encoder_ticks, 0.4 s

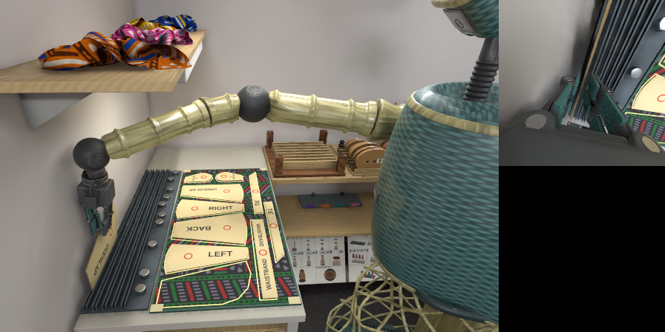R joints 97 -3 70 47 -74 -75 -59, 955 180 915, 11 4 -99, -95 -30 -11, 18. Torso joints 609. Base. Camera 374 756 1490, 21 -86 -47, -97 -24 1
3156,2012,2849,2588,1206,1198,1373,18,609,0,0,2048

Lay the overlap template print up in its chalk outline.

3151,2010,2845,2585,1209,1198,1367,18,609,0,0,2048
